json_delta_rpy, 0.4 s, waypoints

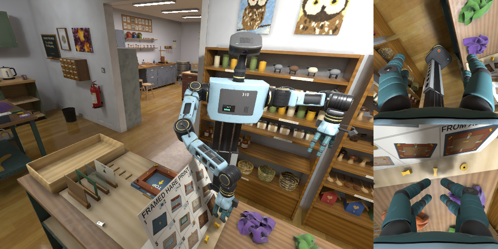R 525 -56 110, -1 0 -100, -83 55 1, 17, tips 18 -16 131, 19 17 132, -19 17 131, -19 -17 131. L 319 370 374, 0 0 -100, 67 -74 0, 112, tips 19 66 131, 19 -66 131, -19 -66 131, -19 66 131. Base. Camera 1070 -174 787, -90 -9 -42, -12 99 4

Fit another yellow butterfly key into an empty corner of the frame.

{"right": {"position": {"x": 4.3, "y": 4.9, "z": -28.0}, "rotation": {"roll": -0.1, "pitch": -0.8, "yaw": -3.2}, "thumb": {"thumb_x": 0.0, "thumb_y": -0.5, "thumb_z": 0.0}, "index": {"index_x": 0.0, "index_y": 0.1, "index_z": -0.1}, "middle": {"middle_x": 0.0, "middle_y": 0.5, "middle_z": 0.0}, "ring": {"ring_x": 0.0, "ring_y": -0.5, "ring_z": 0.0}}, "left": {"position": {"x": 0.0, "y": -0.1, "z": 0.0}, "rotation": {"roll": 0.0, "pitch": 0.1, "yaw": 0.0}}, "base": {"forward": -0.1, "left": 0.0, "turn_left": 0.0}}
